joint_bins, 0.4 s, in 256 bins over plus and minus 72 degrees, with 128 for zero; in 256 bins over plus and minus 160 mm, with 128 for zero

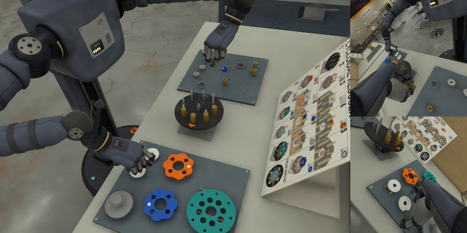R joints 58 82 -65 128 67 -53 26, 449 -285 32, 0 0 -100, 90 43 0, 32, tips 15 15 108, 16 79 109, 6 43 75, -10 40 66, -22 39 60. L joints 82 41 -68 88 118 -89 -59, 500 135 142, -3 -1 -100, 33 94 -2, 6, tips 15 -36 123, 23 -56 125, 6 -57 125, -10 -43 56, -22 -41 51. Torso joints 642. Base. Camera 830 -571 707, -41 55 -73, 85 51 -9

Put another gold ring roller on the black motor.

127 128 127 128 127 129 128 85 128 128 128 128 128 128 128 128 128 128 128 128 128 128 128 130 102 127 119 129 124 124 0 128 128 128 128 128 128 128 128 128 128 128 128 128 128 128 132 128 128 128
